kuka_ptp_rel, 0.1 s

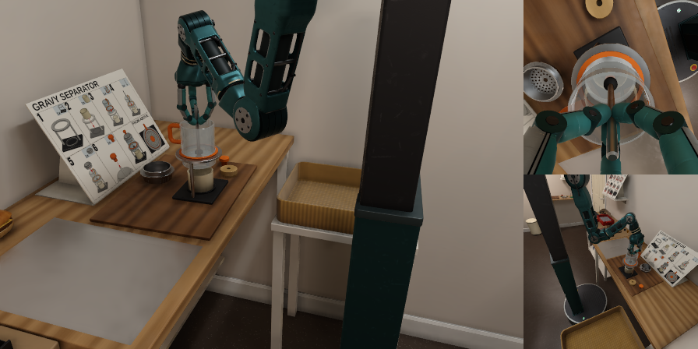R joints 32 8 124 -15 -95 -162, 371 -217 221, -1 1 -100, -56 83 2, 3, tips 0 -9 152, 9 5 152, -9 5 152. Torso joints 844. Base. Camera -90 771 589, 25 -86 -44, -96 -28 1

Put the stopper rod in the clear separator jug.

PTP_REL {A1 0.03, A2 -0.22, A3 -0.33, A4 0.03, A5 0.53, A6 0.12}
GRIP(2.8)
